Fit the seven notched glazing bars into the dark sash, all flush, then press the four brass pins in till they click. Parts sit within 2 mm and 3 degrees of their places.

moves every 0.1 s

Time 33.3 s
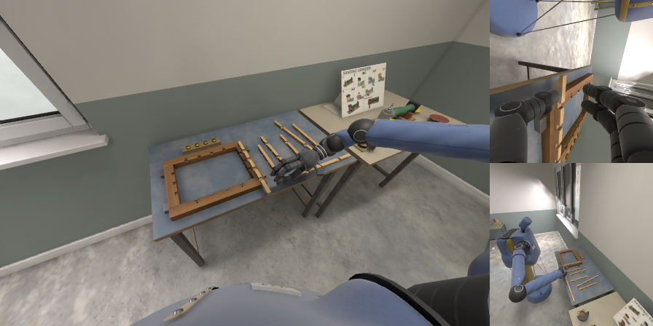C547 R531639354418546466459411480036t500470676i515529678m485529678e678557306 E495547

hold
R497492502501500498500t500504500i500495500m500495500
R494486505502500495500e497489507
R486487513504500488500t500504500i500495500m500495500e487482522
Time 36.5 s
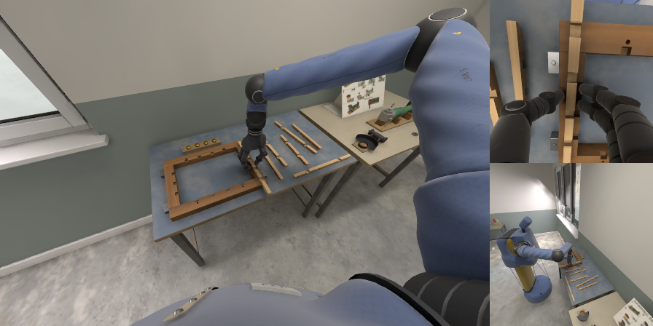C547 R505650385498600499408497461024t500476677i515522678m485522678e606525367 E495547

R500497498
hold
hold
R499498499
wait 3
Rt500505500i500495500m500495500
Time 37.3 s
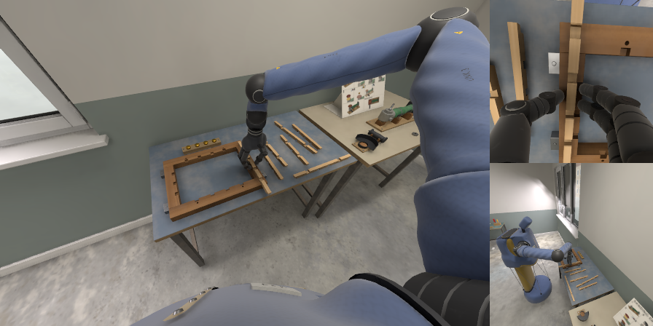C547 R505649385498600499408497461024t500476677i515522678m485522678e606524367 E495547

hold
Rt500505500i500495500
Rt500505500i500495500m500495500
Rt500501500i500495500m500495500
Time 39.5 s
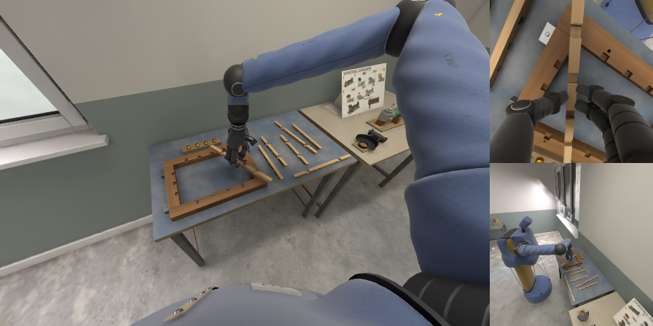C547 R488642381499600497445497417009t500484676i515516678m485516678e589516371 E495547

R470498493500469501500
R470499494500469501500
R470499495500469500500e468494504
R470499494501470500500e466492503
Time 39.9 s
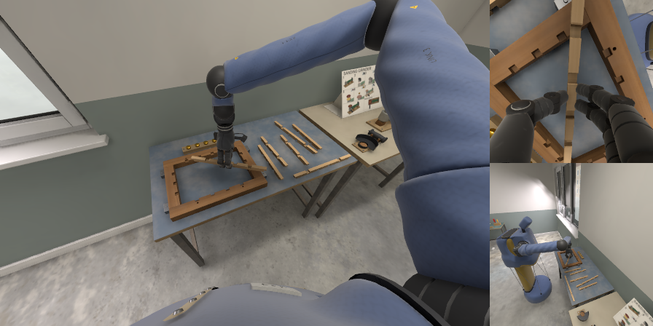C547 R475642379500600496487495401009t500484676i515516678m485516678e575513373 E495547

R469500493501471500500e467494503
R470502494500473500500e468497503
R472506494500475500500e468499502
R474507495500478500500
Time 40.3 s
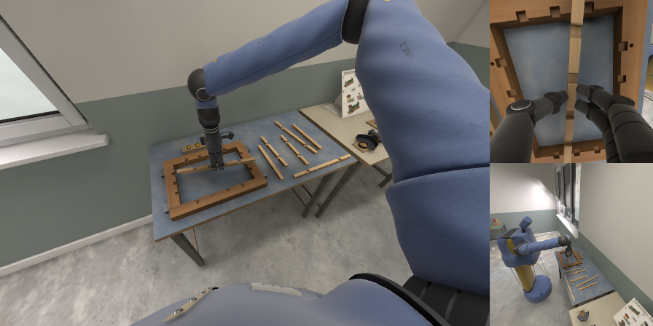C547 R463643377501600496527495404009t500484676i515516678m485516678e561511373 E495547

R479508495500485501500
R486507496500493501500
R494504498
hold
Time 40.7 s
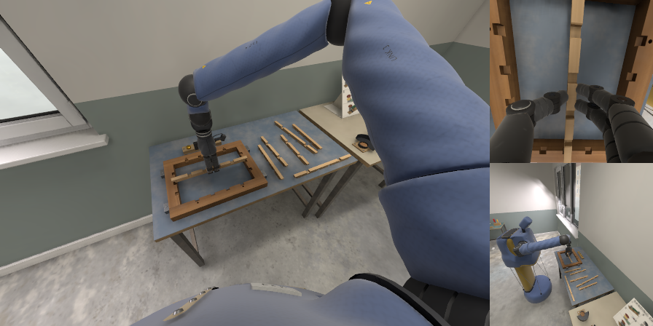C547 R457646375501600495541495409009t500484676i515516678m485516678e554512374 E495547

R499498499
hold
hold
hold
R500502500
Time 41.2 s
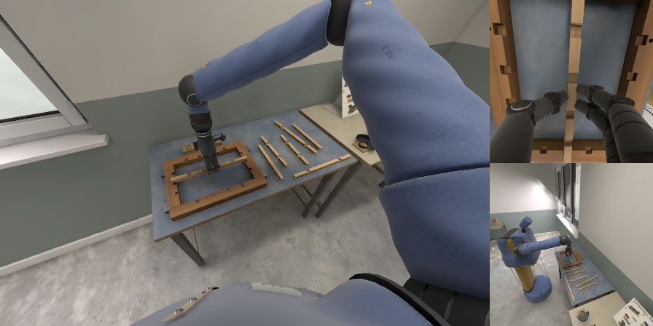C547 R457646375501600495541495409009t500484676i515516678m485516678e554512374 E495547

R500506501
R499507500
R499505499
R499503499t500528486m500476489
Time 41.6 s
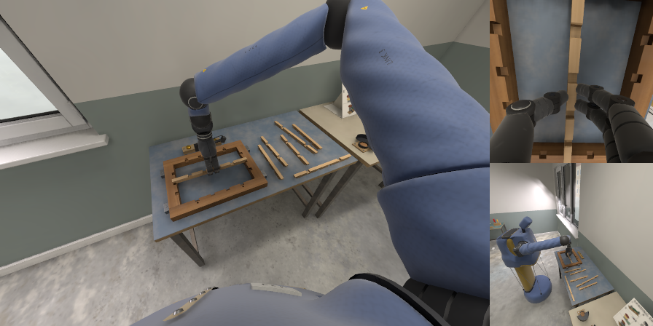C547 R457649376501600495541495409009t500484676i515516678m485516678e554514374 E495547

R500502500
R501501499
R501501499
R500503498
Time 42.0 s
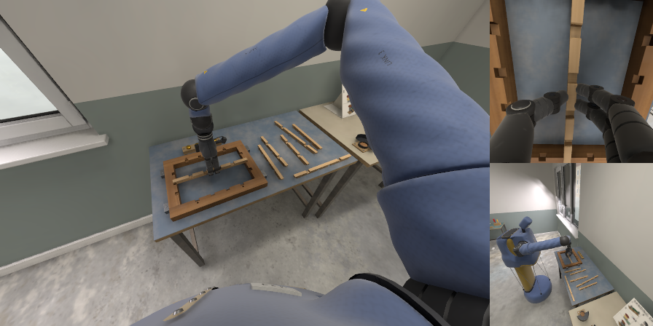C547 R458650376501600495541495409009t500484676i515516678m485516678e554515375 E495547

R500505497
R500505497
R499503498
R499502500
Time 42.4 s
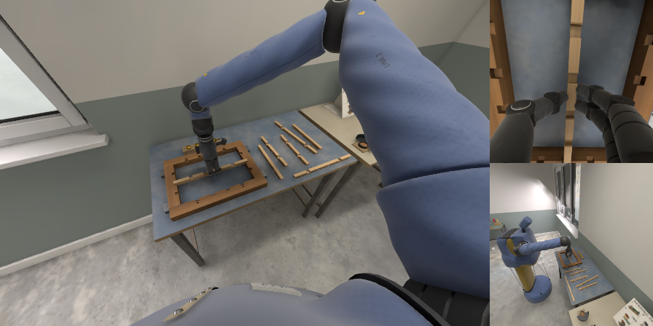C547 R458652376501600496541496409009t500484676i515516678m485516678e554516375 E495547

hold
R498503501
R498503502
R498503503
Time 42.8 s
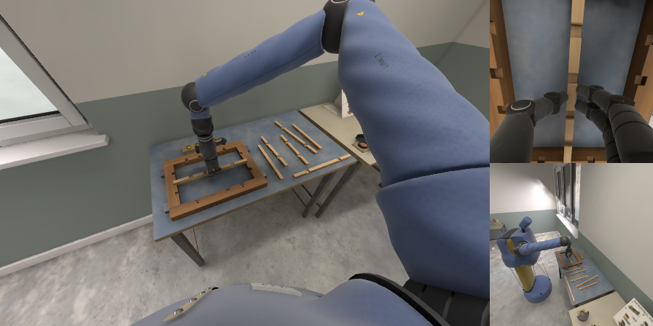C547 R457652376501600495541495409009t500484676i515516678m485516677e553516376 E495547

hold
hold
R499499498
R500500497
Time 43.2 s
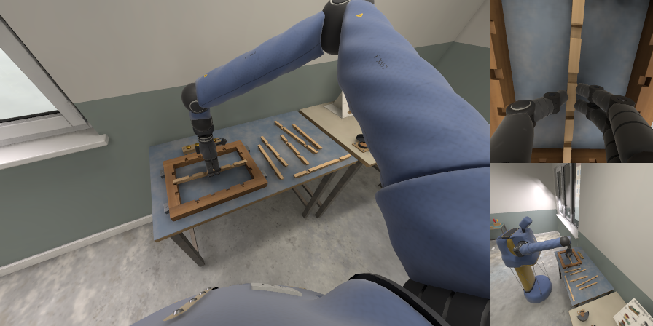C547 R457653376501600495541495409009t500484676i515516678m485516677e554517375 E495547

R500501496
R500501496500499499500
R500502497
hold
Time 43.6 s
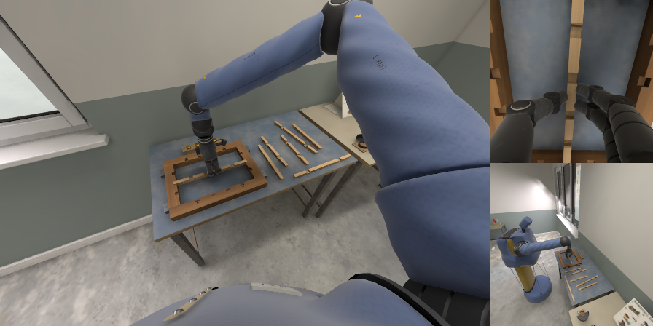C547 R458654376501600495541495409009t500484676i515515678m485515677e553517375 E495547

R499500499
R499499500
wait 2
R499499499
Rt500521490i500481492m500482492
Rt500507497i500493498m500494498
Rt500499500i500501500m500501500
Rt500498500i500502500m500502500
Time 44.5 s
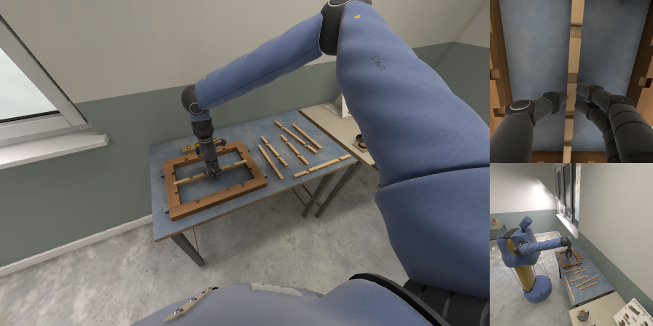C547 R457654376502600495541495409012t500482676i515516678m485516678e553518375 E495547

Rt500498500i500503500m500503500
Rt500497500i500504500m500504500
Rt500496500i500505500m500504500
Ri500503500
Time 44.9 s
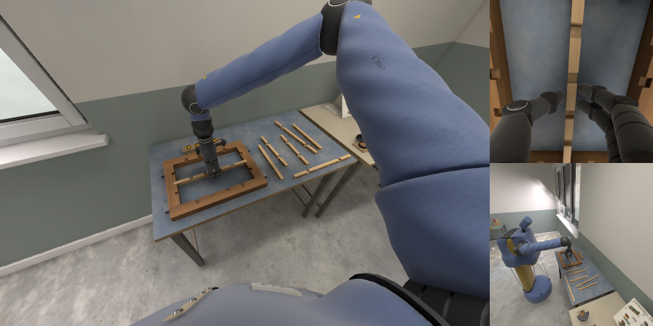C547 R457654376502600495541495409020t500478677i515521678m485521678e553518375 E495547

Rm500502500
Rt500499500
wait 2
R499490499
R501481499500501500500
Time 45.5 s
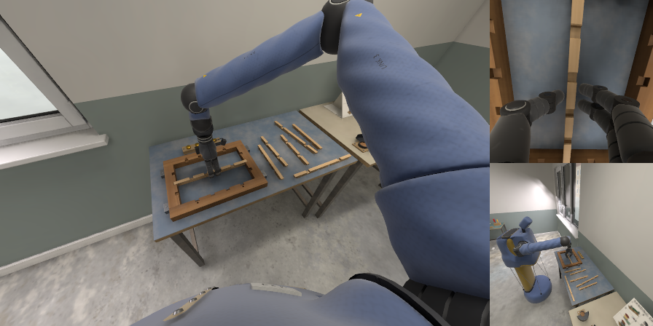C547 R457653376502600495541495409024t500476677i515522678m485522678e553517375 E495547

R511473501500503500500e515483495
R523473504500507500500e527483494
R536478508500514500500e540489494
R545489511500520500500
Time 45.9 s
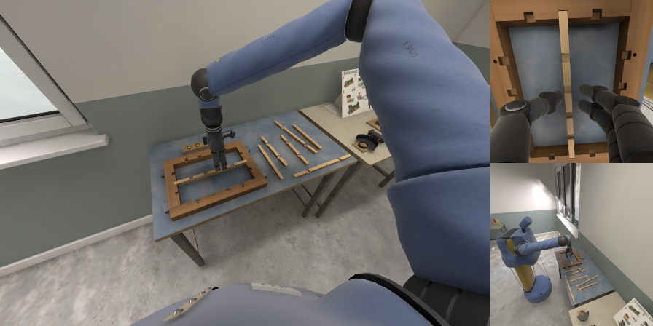C547 R469642379500600496527496404024t500476677i515522678m485522678e565510373 E495547

R548496511500523500500
R549498511500525500500
R548499511500527499500e549507492
R549499511500528499500e549505489
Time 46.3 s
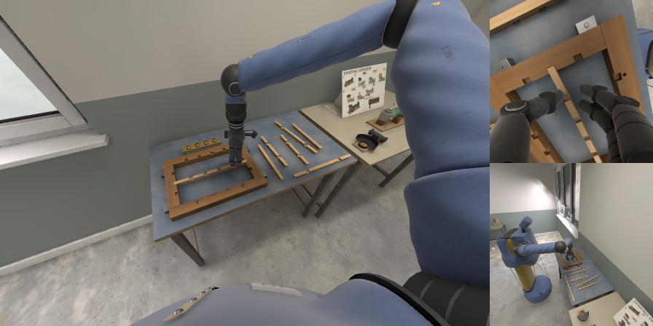C547 R487642384499600496495496400024t500476677i515522678m485522678e586513370 E495547

R549499511500529499500e548508488
R550499511500530499500e549509486
R550499511500530500500e547509484
R549499511500528500500e545508482
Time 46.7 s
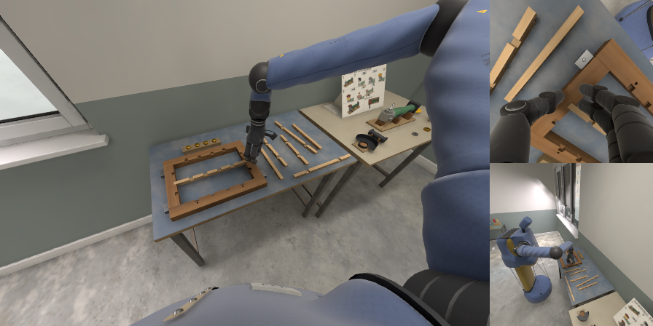C547 R511642390497600497449496414024t500476677i515522678m485522678e607515364 E495547

R550499511500528499500e545509481
R549500511500527499500e541510481
R549503512500526499500e539511481
R547507511500524499500e535513482
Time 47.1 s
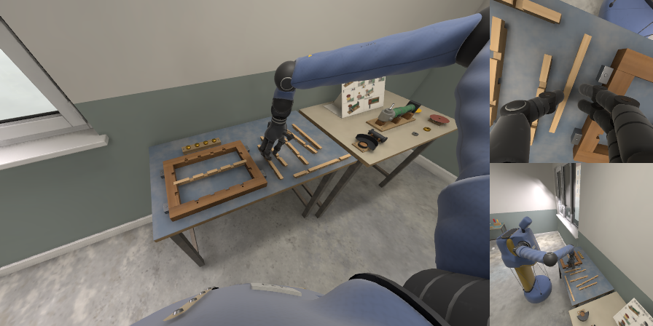C547 R532643395497600498420496441024t500476677i515522678m485522678e625519356 E495547

R541512509500520499500e529514485
R532515507500514499500e522514489
R521513505501508499500e515512493
R512509502e509508496
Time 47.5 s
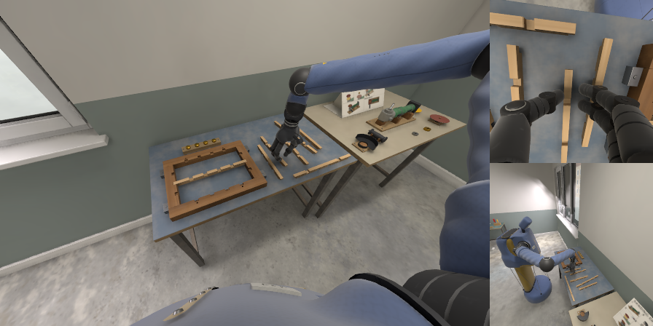C547 R544650398497600499410497456024t500476677i515522678m485522678e634524351 E495547

R504504500
R500500499500500500500
R499499499
hold
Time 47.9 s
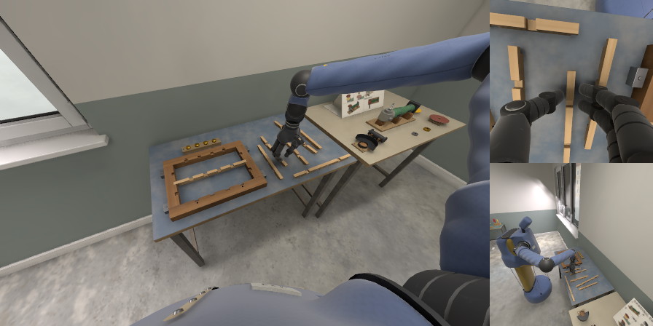C547 R545651398497600499410497456024t500476677i515522678m485522678e635525351 E495547

R500500499
R500505499
R500511499500499499500
R499514499
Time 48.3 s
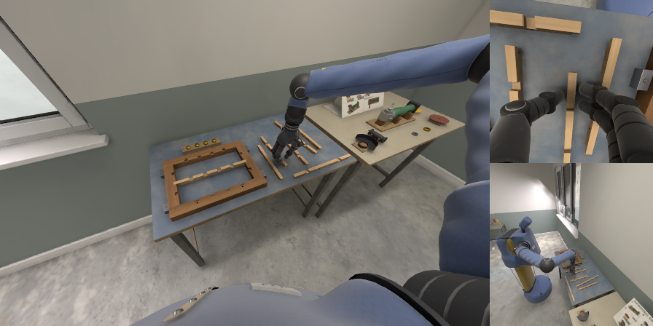C547 R545653398498600498410497456024t500476677i515522678m485522678e635526351 E495547

R499513499
R499510499
R499508499
hold
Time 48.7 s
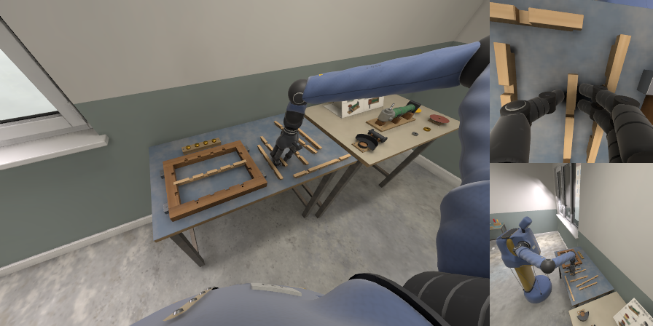C547 R545659398498600498411497455023t500476676i515522678m485522678e634529353 E495547

hold
hold
Rt500504500i500495500m500496500
hold
Rt500505500i500495500m500495500
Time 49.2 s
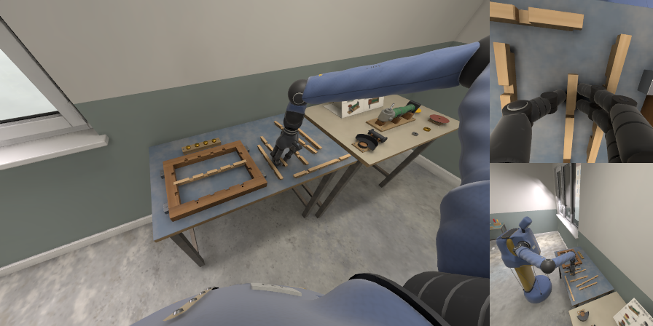C547 R545659398498600499411498455017t500479676i515518678m485519678e634529353 E495547

Rt500505500i500494500m500495500
Rm500495500
Rt500499500i500500499m500495500
Rt500511495i500491496m500493497
Rt500522490i500483492m500485493
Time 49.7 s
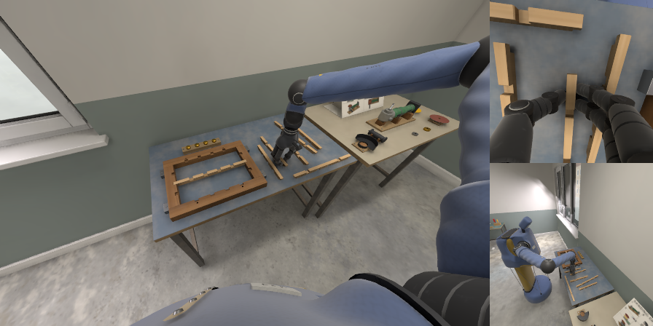C547 R545659398498600499411498455012t500481677i515516678m485516678e634529353 E495547

Rt500531484i500476489m500479489
Rt500529485i500477490m500479490
hold
hold
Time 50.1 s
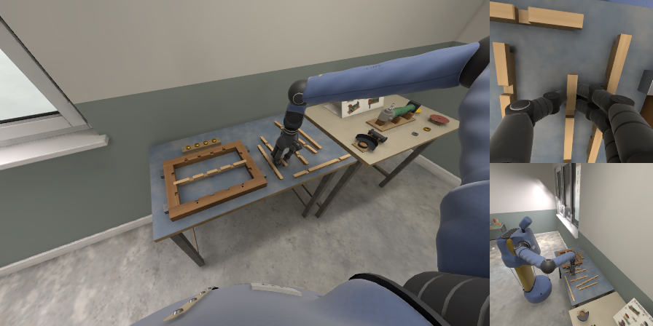C547 R545659398498600498411497455010t500483676i515515678m485515677e634530353 E495547

hold
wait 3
R499489499
R499478498e501488496
R494467496
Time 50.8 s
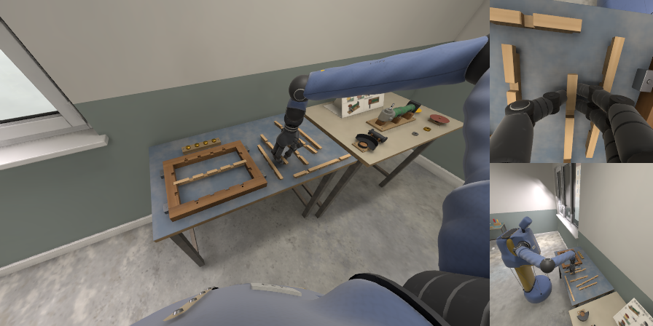C547 R545653398498600499411498455010t500483676i515515678m485515677e635527352 E495547

R486462492
R473467485
R461477478499501500500e479488511
R453489474e473492516
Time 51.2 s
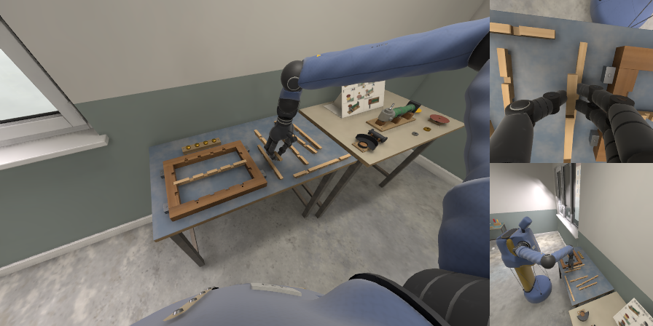C547 R532642391498600498410497456010t500483676i515515678m485515677e630520353 E495547

R451495474e471497518
R450498473500501500500e469499519
R451499473e467499519
R451499473499501501500e463502519
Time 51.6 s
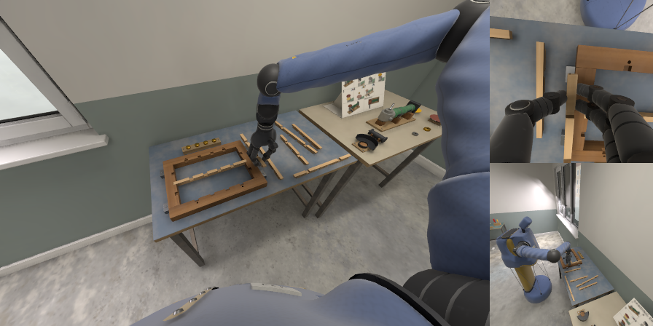C547 R512641380498600499410498457010t500483676i515515678m485515677e615518361 E495547

R451499473499501501500e463502518
R451499473e461502517
R452498474500501500500e459502516
R451500473500502500500e457503516
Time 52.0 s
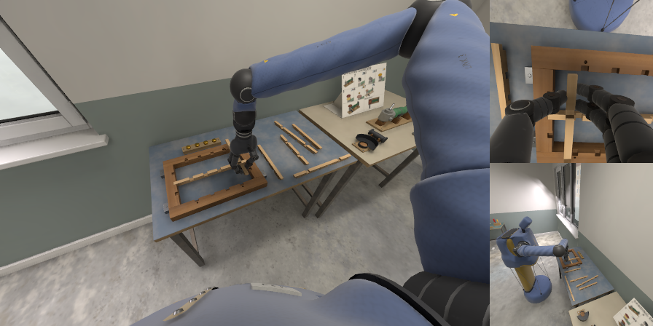C547 R495641370498600498409498458010t500483676i515515678m485515677e597517369 E495547

R453502474e457504514
R458505476e460506512
R466507481e469510510
R477508487m500478490e480510507
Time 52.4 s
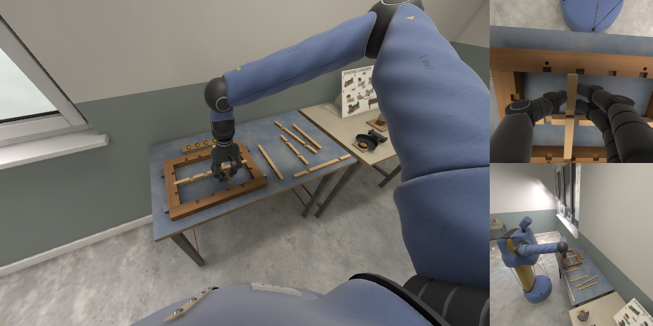C547 R478643361499600498409498459010t500483676i515515678m485515677e579519374 E495547

R486507491e488507504
R494504496
hold
hold
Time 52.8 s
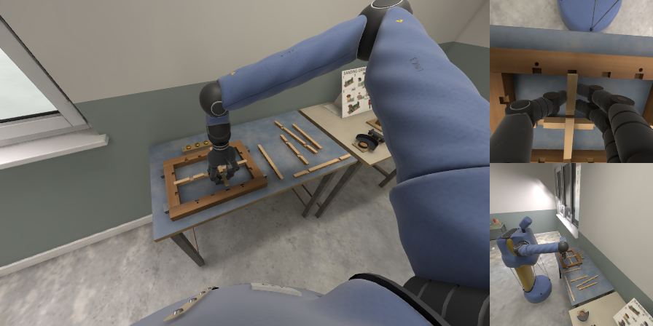C547 R474646359498600498409498459009t500483676i515515678m485515677e575520375 E495547

hold
R499504498
R499509498
R499510499
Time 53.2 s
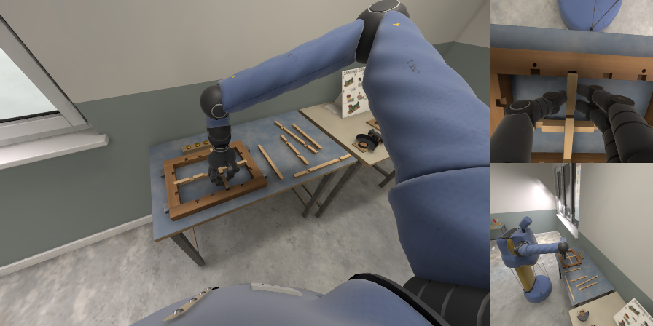C547 R474648359498600498409498459009t500483676i515515678m485515677e575522375 E495547

R499506500
R499503499
R499502497
hold
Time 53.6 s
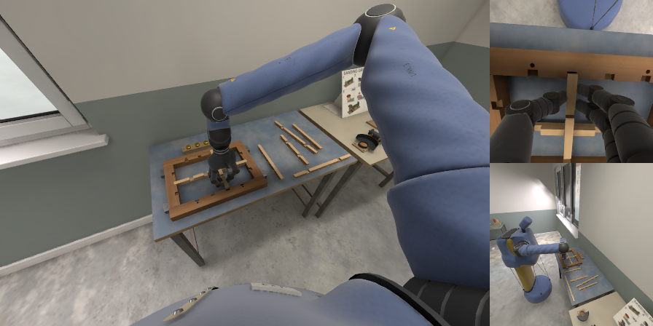C547 R474650358498600498409498459009t500483676i515515678m485515677e574524376 E495547

R499501497
R498503498
R498504499
R497504499
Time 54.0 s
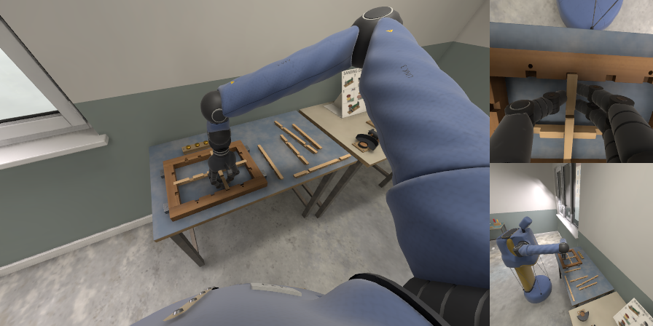C547 R474652358498600498409498459009t500483676i515515678m485515677e574525376 E495547

R498504499
hold
R501501500
R502501500
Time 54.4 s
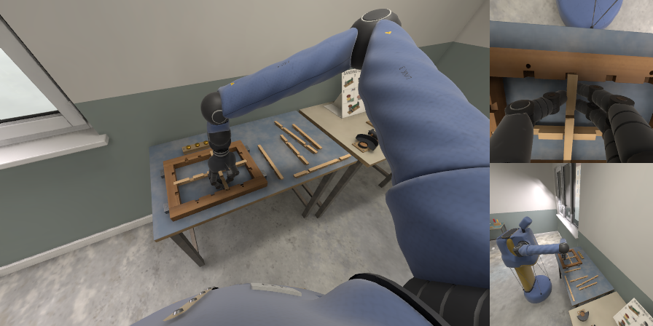C547 R474653358498600498409497459009t500483676i515515678m485515677e574526376 E495547

R503502501
R503502501
hold
hold
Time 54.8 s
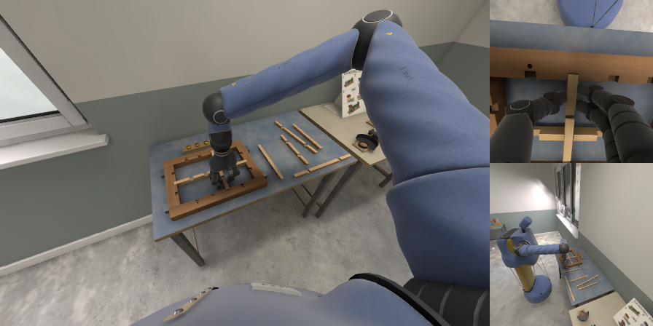C547 R474653359498600498409497459009t500483675i515515678m485515677e575526376 E495547

R500500499
R499501499
R498501498500500500500
R497501498
hold
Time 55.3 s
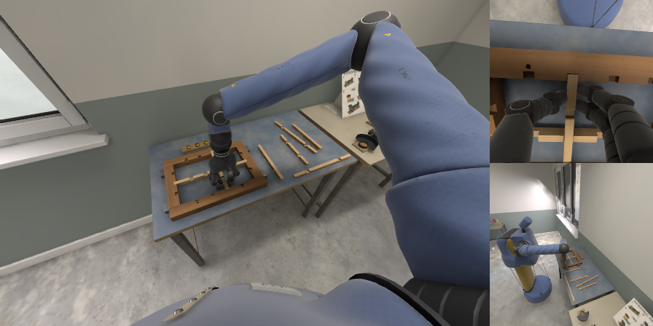C547 R474654358498600498409497459009t500483676i515515678m485515677e574527376 E495547

R499501499
R500501500
R500501500t500527486m500477489
hold
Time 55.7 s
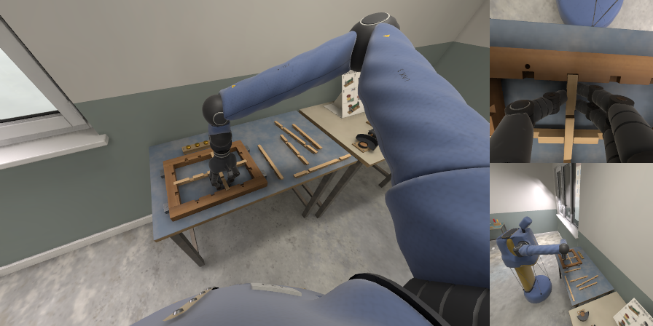C547 R474655359498600498409497459009t500483675i515515678m485515677e574527376 E495547

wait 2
Rt500514494i500488496m500488495
Rt500499500i500499500m500499500
Rt500499500i500501500m500501500
Rt500498500i500503500m500502500
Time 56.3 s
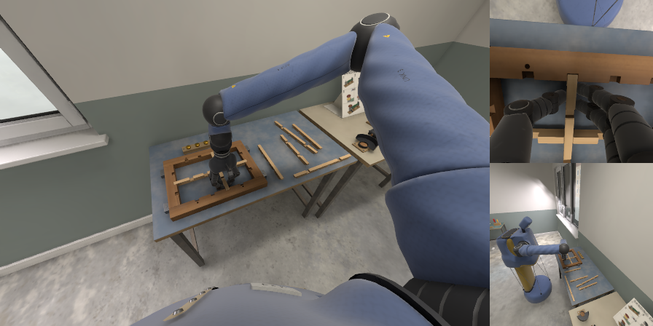C547 R474655359498600498409497459013t500481676i515516678m485517678e574527376 E495547

Rt500497500i500503500m500503500
Ri500503500m500503500
hold
Rt500499500i500503500m500503500
Rt500499501
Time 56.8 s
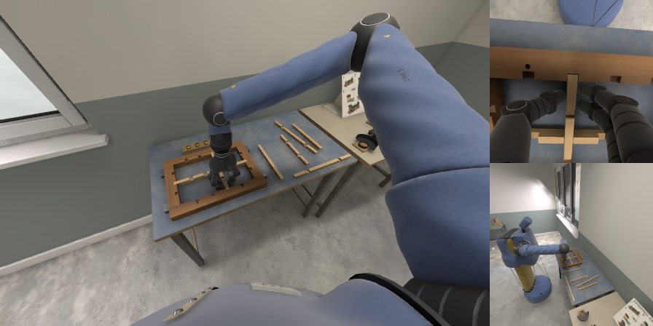C547 R474655359498600498409497459021t500478676i515521678m485521678e574527376 E495547

Rt500498501
hold
Rt500499500
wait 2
R499490499
R501480499e505485496
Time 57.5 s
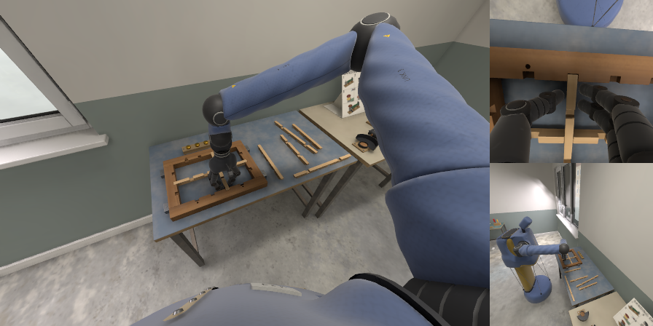C547 R474655359498600498409497459023t500476677i515522678m485522678e575527376 E495547

R510472503
R521470507
R535477514
R545487519
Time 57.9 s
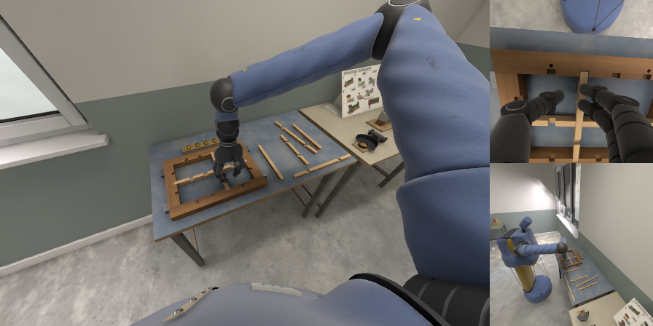C547 R483643362497600498409497459023t500476677i515522678m485522678e586519373 E495547

R550495521e552498484
R550498520e551497482
R549498520
R550499520
